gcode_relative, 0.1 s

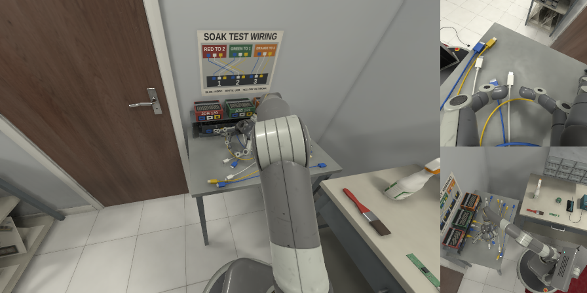R 551 293 60, -44 48 -76, 64 76 10, 20, tips 0 -23 158, 30 124 157, 0 20 160, -30 125 157. Base. Head 17 41. Camera 37 206 558, 71 20 -67, 28 -96 1

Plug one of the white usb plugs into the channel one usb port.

G91 G1 X0.5 Y0.1 Z-4.3 A0.0 B0.0 C1.4 S20.1
